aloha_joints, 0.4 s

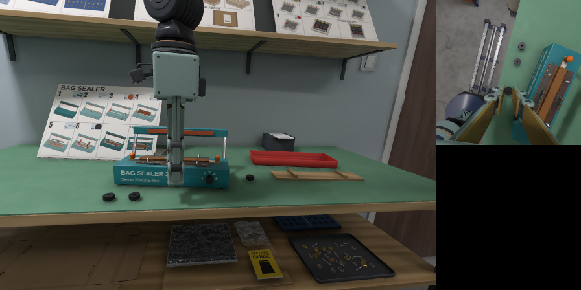R joints 32 30 120 0 30 -39, 572 -341 70, 1 0 -100, 12 -99 0, 22. Torso joints 25. Base. Camera 541 101 237, -14 -96 -23, -99 13 4
[0.563, 0.526, 2.092, 0.006, 0.519, -0.689, 0.13, 0.025, 0.000, 0.000, 0.000]

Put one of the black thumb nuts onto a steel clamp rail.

[0.589, 0.482, 2.084, -0.002, 0.576, -1.315, 0.10, 0.025, 0.000, 0.000, 0.000]
